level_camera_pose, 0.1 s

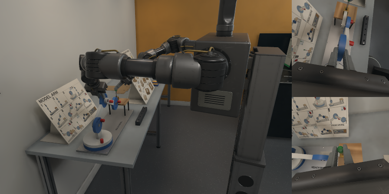R -215 464 1323, -73 68 0, 0 0 100, 16. L -268 437 1093, 12 82 56, 98 0 -21, 16. Base. Camera 679, -1 38 93, 100 2 0
R446616581427568500500500600016 L433609523512582556598500479016 B500500500

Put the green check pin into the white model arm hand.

R446617581427568500500500600000 L433609523512582556598500479000
